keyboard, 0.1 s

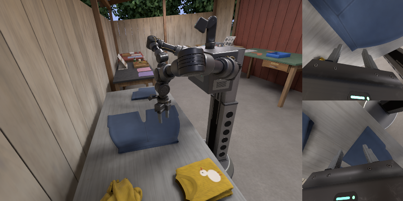R 72 507 1208, 0 100 0, 85 0 -53, 61. L 35 512 747, 0 100 0, 65 0 76, 61. Base. Camera 680, -4 45 89, 100 9 0

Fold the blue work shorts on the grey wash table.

R> d7 f8 s5 q2 l1 x6 L> d4 f7 s2 e2 x6
